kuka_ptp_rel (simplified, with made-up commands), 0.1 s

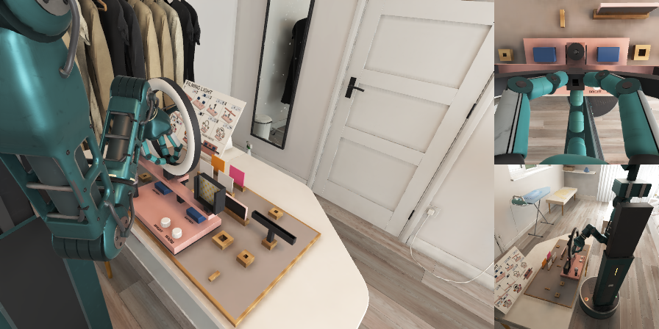R joints -110 2 134 3 -85 157, -29 360 222, 11 29 -95, 63 -76 -16, 18, tips 0 -22 152, 16 9 151, -10 6 151. Torso joints 771. Base. Camera 369 -161 595, -25 82 -51, 93 35 11

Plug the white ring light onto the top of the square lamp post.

PTP_REL {A1 0.01, A2 -0.21, A3 -0.11, A4 0.01, A5 0.33, A6 -0.03}
GRIP(3.0)
